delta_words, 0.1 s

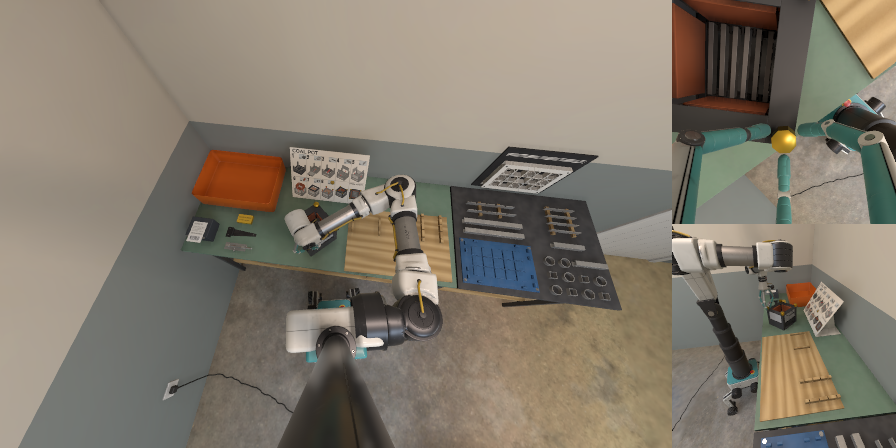R -137 1026 314, 0 100 0, 25 0 -97, 36, tips 0 -24 199, 22 12 199, -21 12 199. Base. Camera 1979, 0 92 39, 100 0 0

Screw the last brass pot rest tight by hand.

R right 0 ccw 40t500500500i500500500m500500500 B500500500
